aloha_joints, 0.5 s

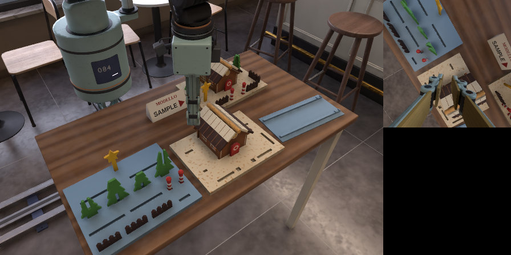R joints -1 35 100 1 45 -52, 803 12 196, -1 1 -100, -79 61 1, 22. Torso joints 152. Base. Camera 1289 -323 723, -59 40 -70, 57 82 -1
[-0.012, 0.615, 1.743, 0.011, 0.789, -0.913, 0.13, 0.152, 0.000, 0.000, 0.000]

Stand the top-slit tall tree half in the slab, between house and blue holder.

[0.049, 0.638, 1.743, -0.001, 0.770, -1.361, 0.13, 0.152, 0.000, 0.000, 0.000]
